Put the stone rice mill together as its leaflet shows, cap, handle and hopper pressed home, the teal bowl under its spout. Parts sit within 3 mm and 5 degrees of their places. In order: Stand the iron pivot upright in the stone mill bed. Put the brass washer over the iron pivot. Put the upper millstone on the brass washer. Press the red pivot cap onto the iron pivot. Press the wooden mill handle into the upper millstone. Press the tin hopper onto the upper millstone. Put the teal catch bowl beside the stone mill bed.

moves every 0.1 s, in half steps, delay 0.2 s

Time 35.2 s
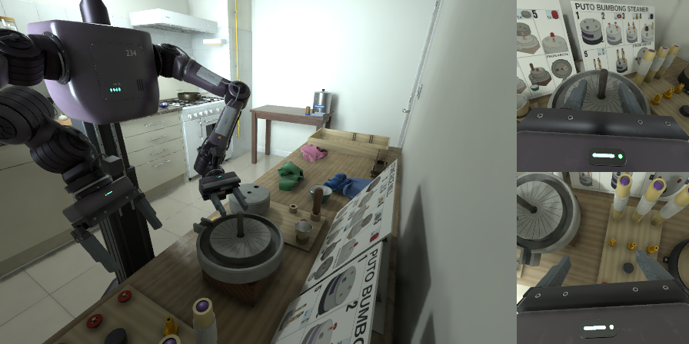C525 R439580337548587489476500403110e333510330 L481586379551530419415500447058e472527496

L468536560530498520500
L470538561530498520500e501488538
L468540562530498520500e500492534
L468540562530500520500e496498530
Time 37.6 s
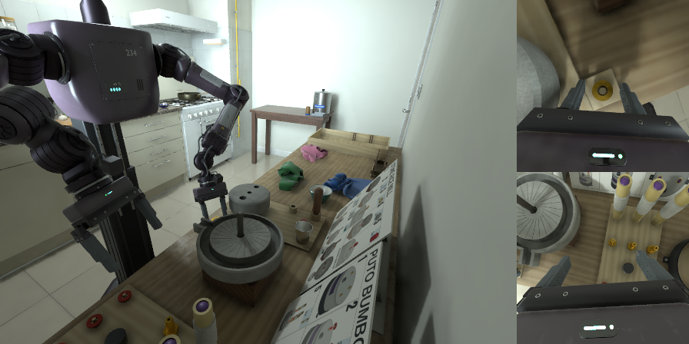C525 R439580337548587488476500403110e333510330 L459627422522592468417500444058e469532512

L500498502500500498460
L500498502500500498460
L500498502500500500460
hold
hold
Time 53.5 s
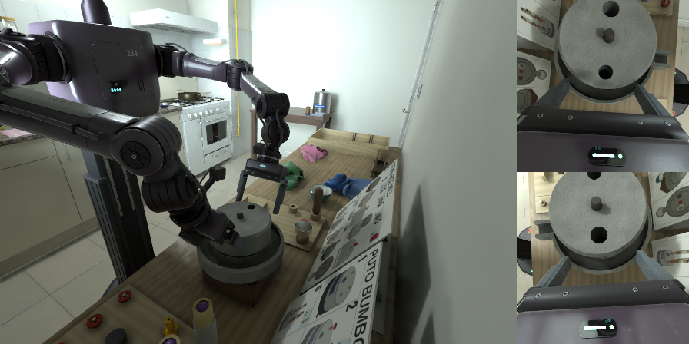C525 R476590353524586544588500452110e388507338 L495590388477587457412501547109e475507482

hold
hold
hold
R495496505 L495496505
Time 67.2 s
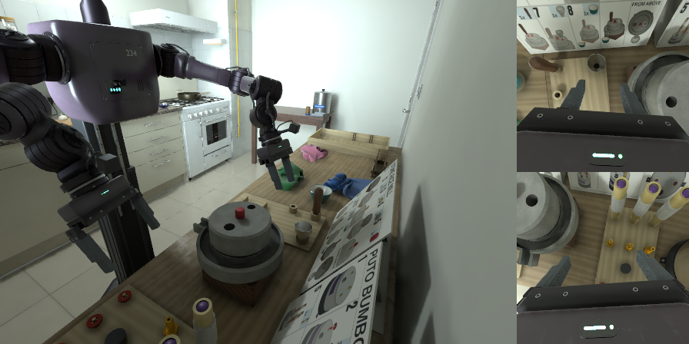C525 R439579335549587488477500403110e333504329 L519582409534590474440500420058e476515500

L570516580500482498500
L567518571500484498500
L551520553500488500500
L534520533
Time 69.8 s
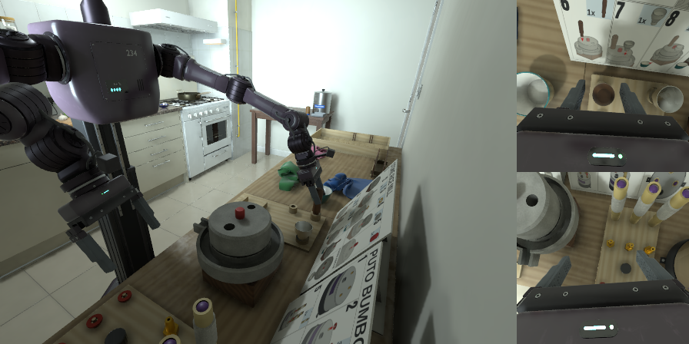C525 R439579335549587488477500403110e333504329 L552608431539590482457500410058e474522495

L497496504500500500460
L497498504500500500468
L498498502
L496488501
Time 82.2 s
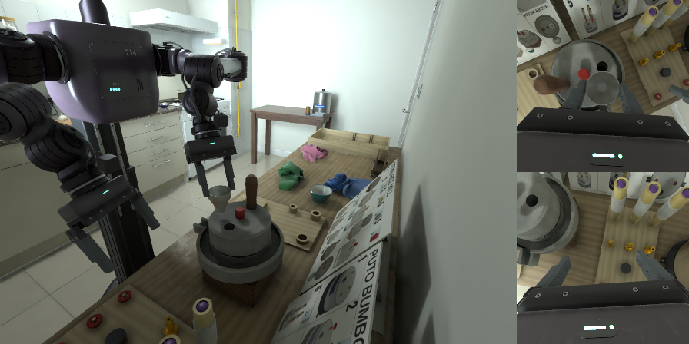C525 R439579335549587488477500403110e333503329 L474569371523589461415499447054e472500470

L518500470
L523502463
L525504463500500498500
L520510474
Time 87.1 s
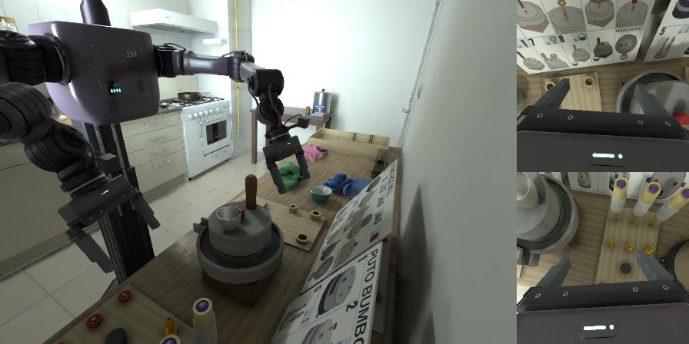C525 R439579335549586488477500403110e333504329 L525576397537588470436500423110e477501487

L532538597498482498500
L527540600498482498500
L525540600498480498500
L525540600498480498500
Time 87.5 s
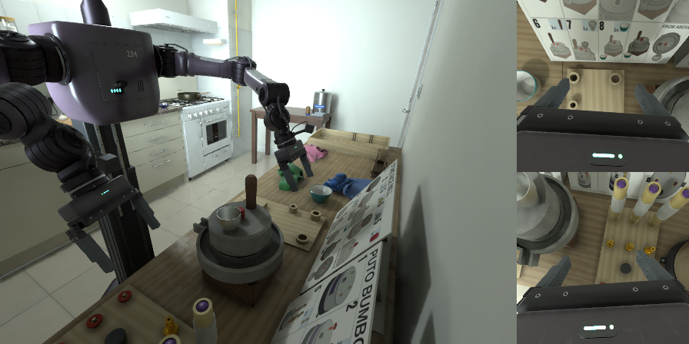C525 R439579335549587488477500403110e333504329 L533585418542587475449501414110e478505502

L527540600500480498500
L529540601500480498500
L531540599498480498500e487510541
L536538596498480498500e490504529
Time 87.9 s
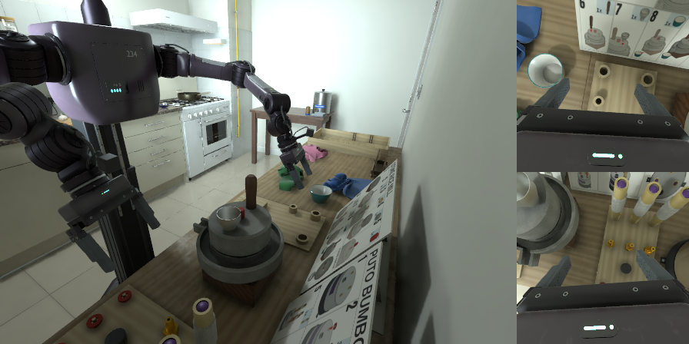C525 R439579335549587488477500403110e333504329 L539594440547586482463501407110e476508516

L542540592498482498500e491510521
L547544585498484498500
L551544575500486498500
L543538554
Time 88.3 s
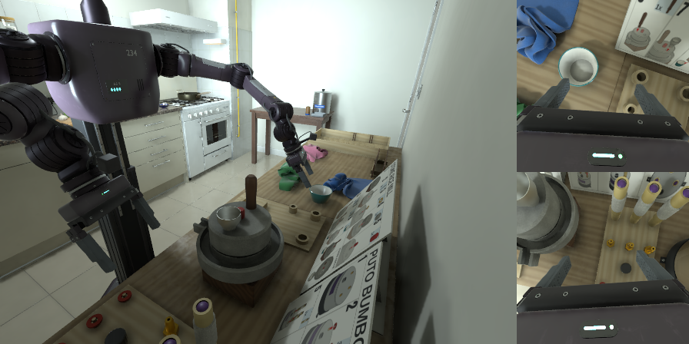C525 R439579335549587488477500403110e333504329 L549604461550585488477500403110e473510525

L530526530500498498500
L514512514
L501502504
hold
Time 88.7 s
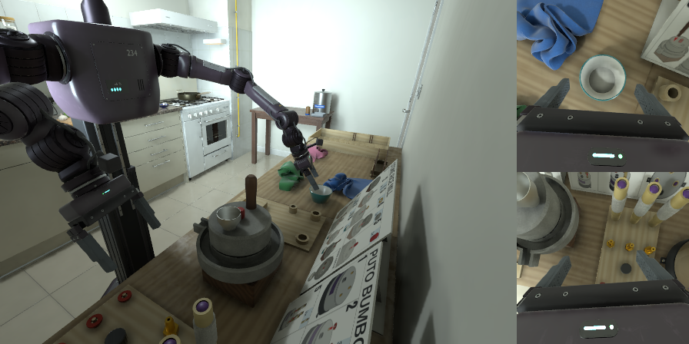C525 R439579335549587488477500403110e333504329 L557612471552585491481500402110e473514523

hold
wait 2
L498498500
hold
L498498500
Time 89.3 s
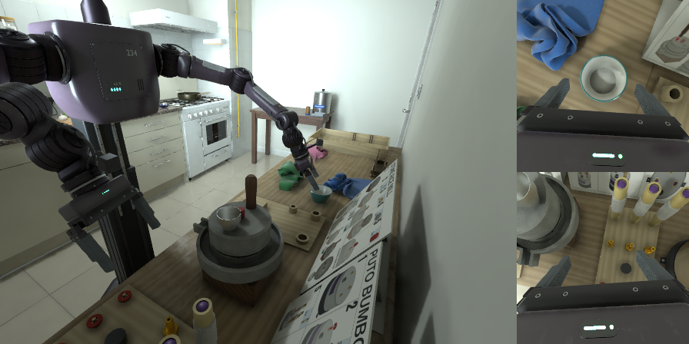C525 R439579335549587488477500403110e333504329 L558612472552585491481501402110e473514523

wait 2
L506514499
L517528496
L523540495498500500500
L525540495
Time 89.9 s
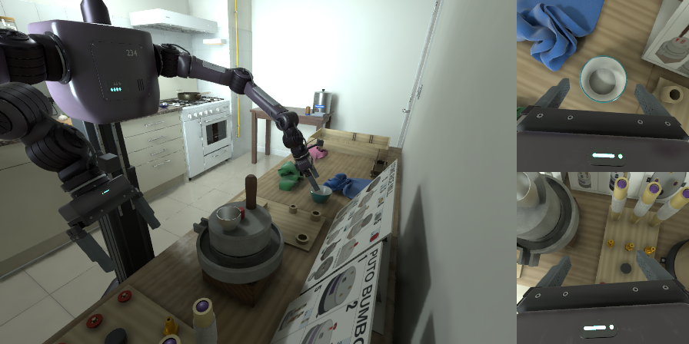C525 R439579335549587488477500403110e333504329 L558613471552585491481501402110e473515521

L519534496
L512522498
L504510501500498500500
hold
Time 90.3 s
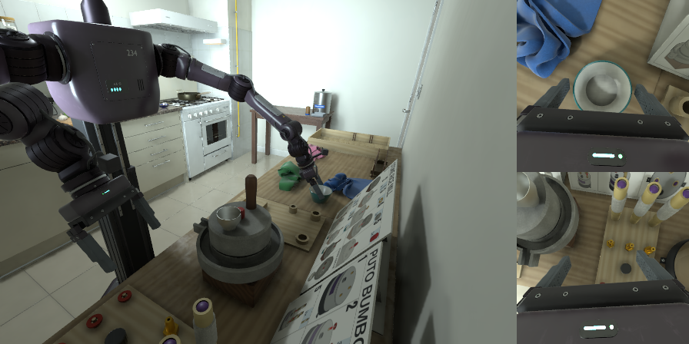C525 R439579335549587488477500403110e333504329 L564622470552585490481500402110e473522511

hold
hold
hold
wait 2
L496496501
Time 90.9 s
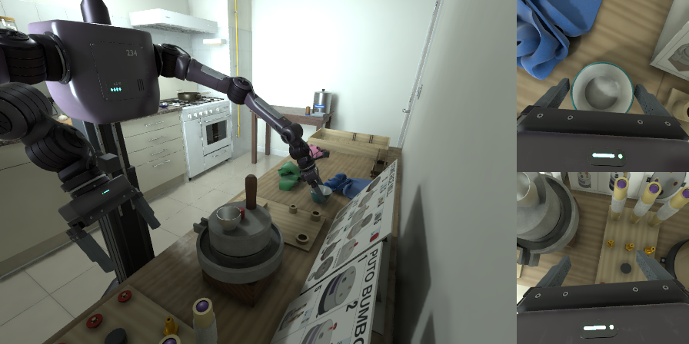C525 R439579335549587488477500403110e333504329 L565624470552585490482500402110e473523508

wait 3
L498498502500500500460
L498498502500500500460
L496498501500500500460
hold
hold
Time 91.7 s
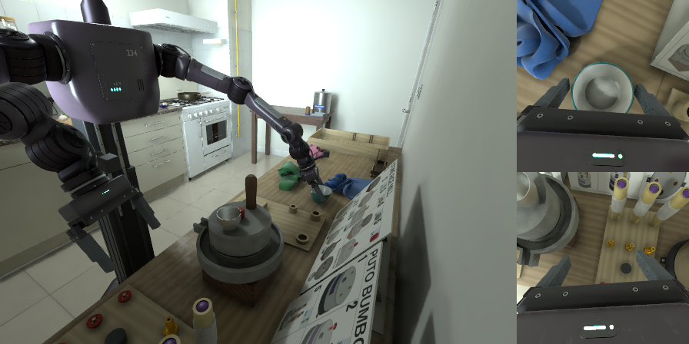C525 R439579335549587488477500403110e333504329 L565624470552585490482500402110e473523508

L498498502500500500460
L498498502500500500490
L498498502500500500490
L496486501500502500490
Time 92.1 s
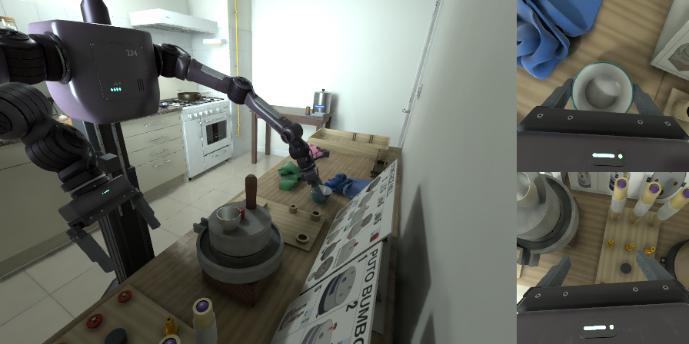C525 R439579335549587488477500403110e333504329 L565624470552585490482500402095e473523508

L492466499
L477452489
L451452471498506500500
L431462459498512500500
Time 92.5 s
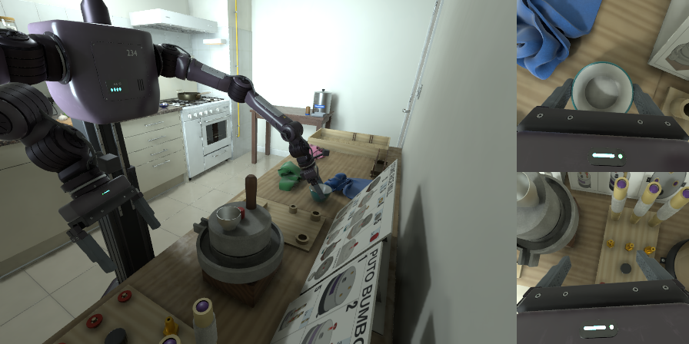C525 R439579335549587488477500403110e333504329 L564621469552585490481500402095e474521511

L419472453500516500500
L417480453500518500500
L417486455500518500500e498486518
L415490456500518500500
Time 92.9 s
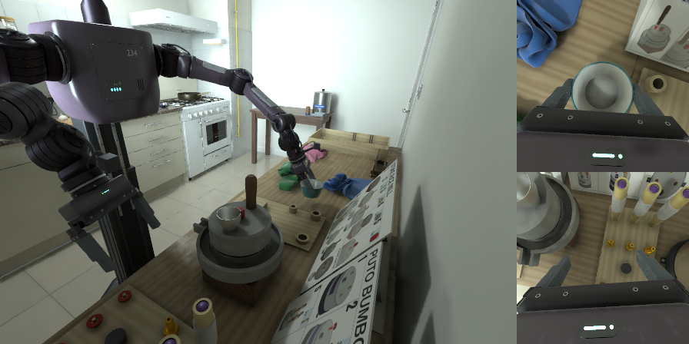C525 R439579335549587488477500403110e333503329 L551612461551585486474500403095e473515522

L415490456500520500500
L413492458500520502500
L412494460500520502500
L410498460500520500500
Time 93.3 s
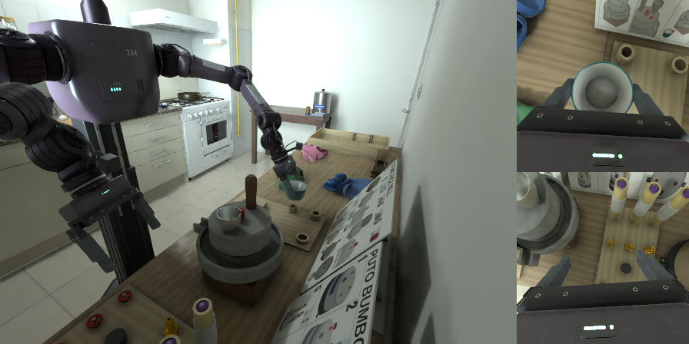C525 R439579335549587488477500403110e333503329 L532610451549585479460500408095e472513527

L410498460500520500500
L412500460500520500500
L412502460498518500500
L411504458498518500500e507506481
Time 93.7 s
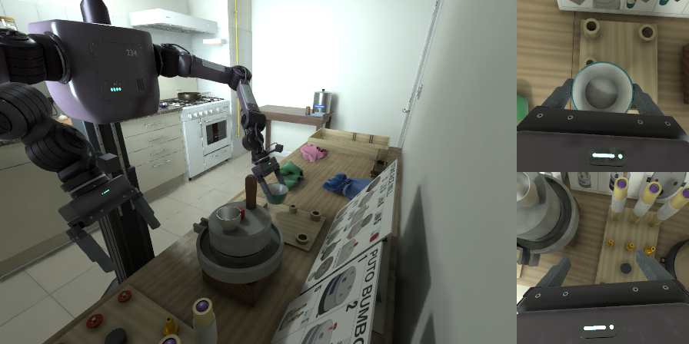C525 R439579335549587488477500403110e333503329 L515609443545585473448500415095e471513529

L413506456500520500500
L417506455500520502500
L418510451500520502500
L420510447500520500500
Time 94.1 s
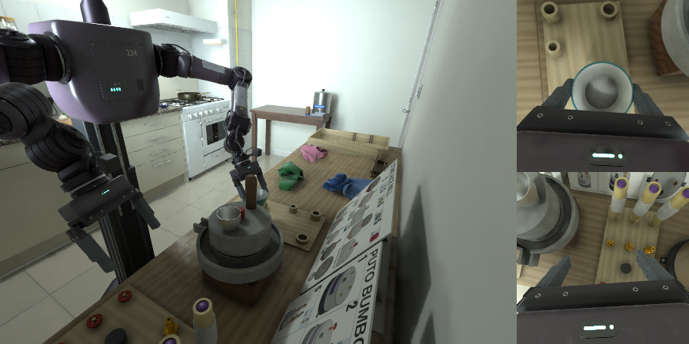C525 R439579335549587488477500403110e333504329 L493610432540585465435500424095e472515525

L420512445500520500500
L423514443500518500500
L427514440498518500500
L429514438498518500500
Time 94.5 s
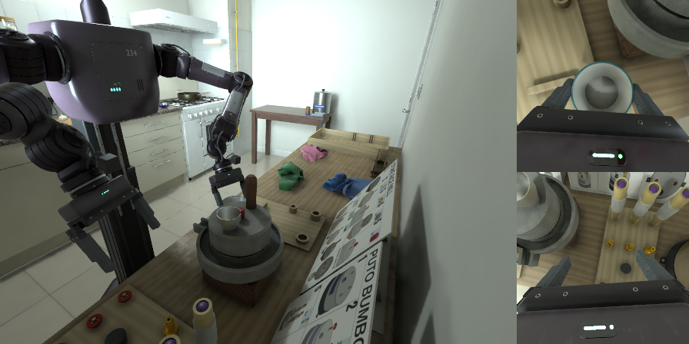C525 R439579335549587488477500403110e333504329 L475613420533585460424499435095e473520516

L431516439500516500500e495524429
L442512448500510500500e493520434
L459508462
L476504481
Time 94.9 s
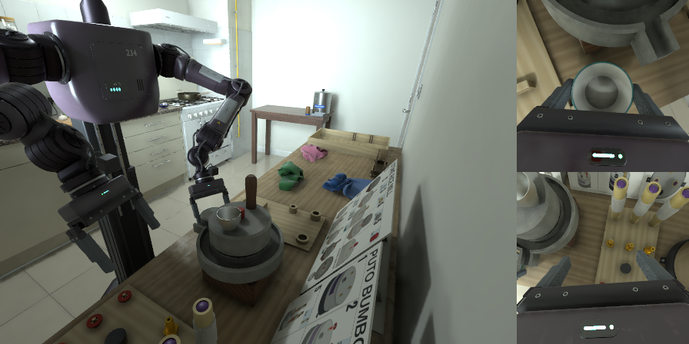C525 R439579335549587488477500403110e333504329 L460617406528585456416500446095e473526502

L491500495
hold
hold
hold
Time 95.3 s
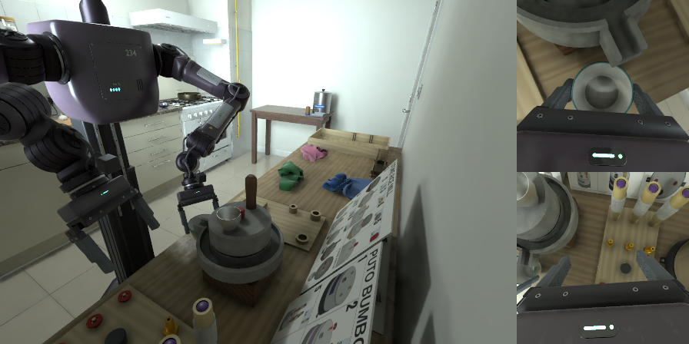C525 R439579335549587488477500403110e333504329 L453619400527585455415500447095e471529495

hold
hold
L502498502
hold
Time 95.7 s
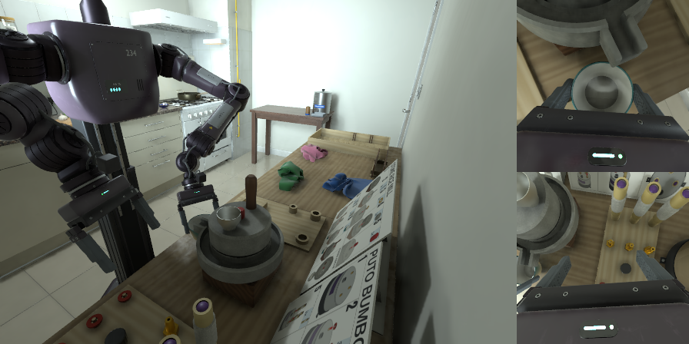C525 R439579335549587488477500403110e333504329 L453619400527585455415499447095e471529495

hold
hold
L492504483
L487510462
L485510458
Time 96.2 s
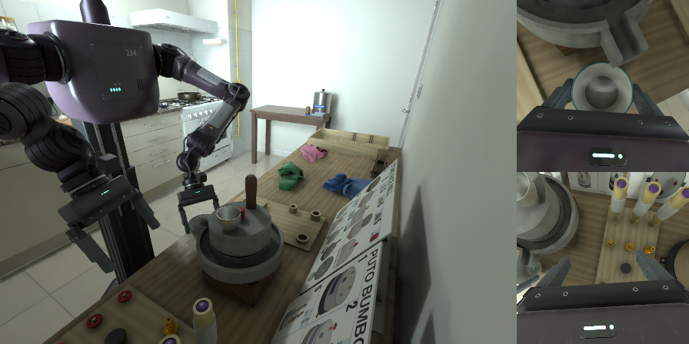C525 R439579335549587488477500403110e333504329 L454619400527585455415499447095e471528495

L488506466
L493506477
L496508487
L496510497
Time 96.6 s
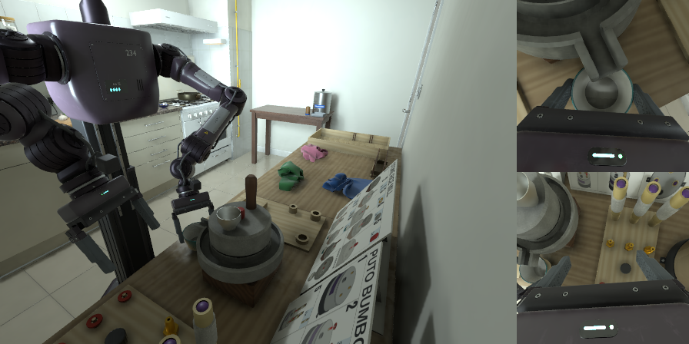C525 R439579335549587488477500403110e333504329 L451621392527585455415499447095e468532487

L498510502
L500506502
hold
L500500502500502500500
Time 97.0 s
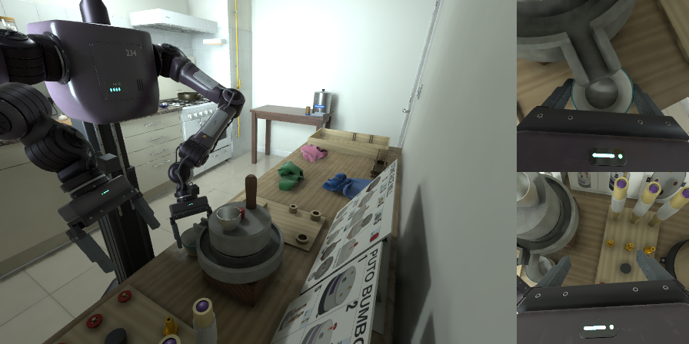C525 R439579335549587488477500403110e333504329 L451624389527585455415499447095e467533485

hold
hold
L500500502500500500515
hold
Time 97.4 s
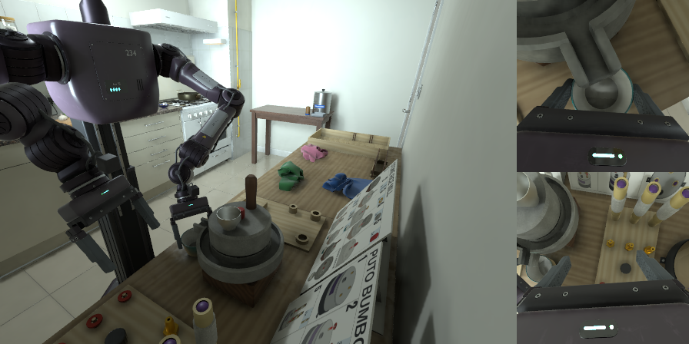C525 R439579335549587488477500403110e333504329 L451624389527585455415500448095e467533484

hold
hold
hold
hold
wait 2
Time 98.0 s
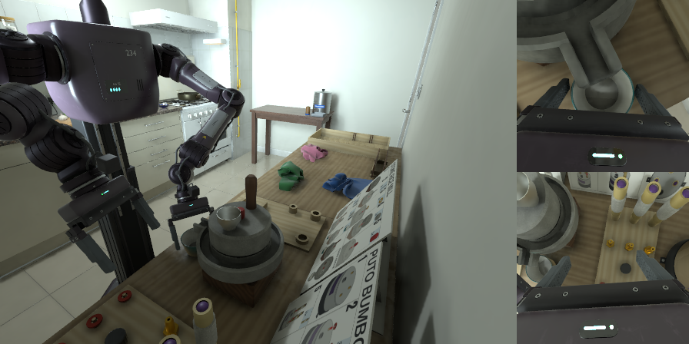C525 R439579335549587488477500403110e333504329 L451624389527585455415500448110e467533484

L492480511
L487462522
L481448534
L476438543
L472428547
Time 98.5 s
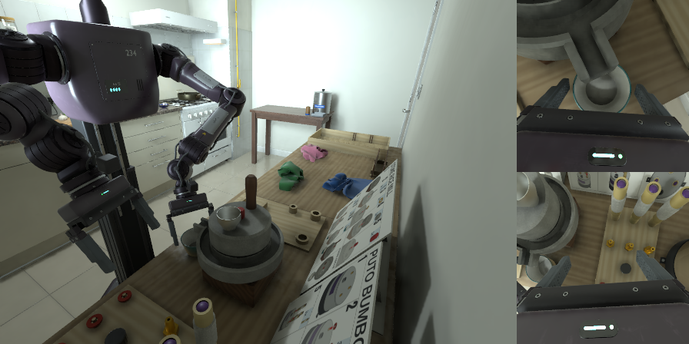C525 R439579335549587488477500403110e333504329 L449620391527585455415500448110e468532487

L472424545
L482438532
L492456515
L497478506
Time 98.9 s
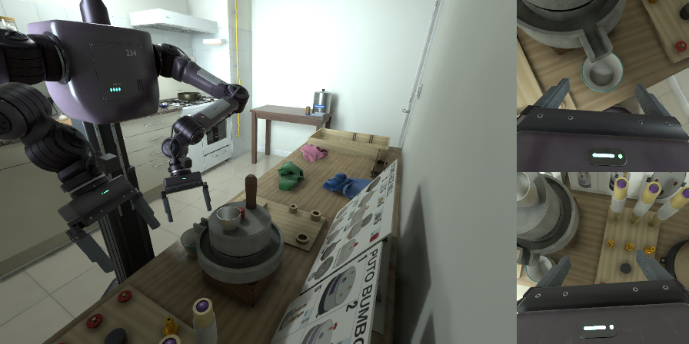C525 R439579335549586488477500403110e333504329 L444605401527585455415499448110e471529495

L500492502
hold
hold
hold
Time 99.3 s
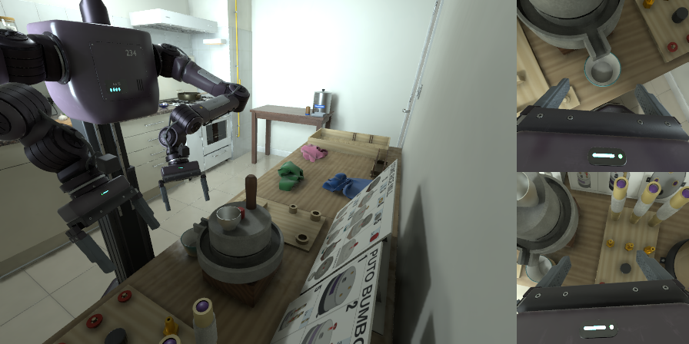C525 R439579335549587488477500403110e333504329 L443599402527585455415500448110e471529495

hold
hold
hold
hold
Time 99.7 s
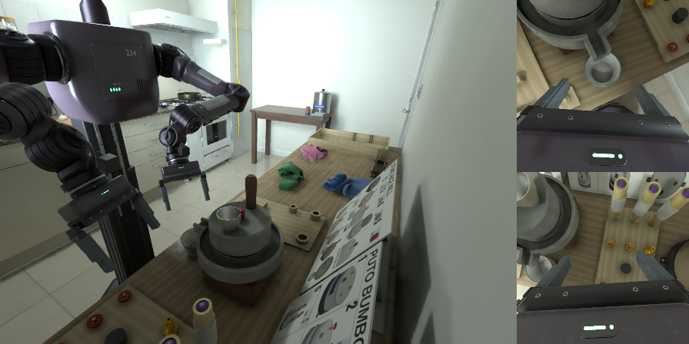C525 R439579335549587488477500403110e333504329 L443599403527585455415500448110e471529495

hold
hold
hold
hold
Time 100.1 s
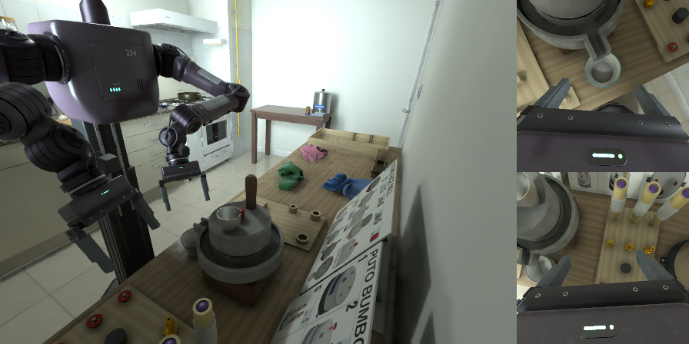C525 R439579335549587488477500403110e333504329 L443599402527585455415500448110e471529495

done
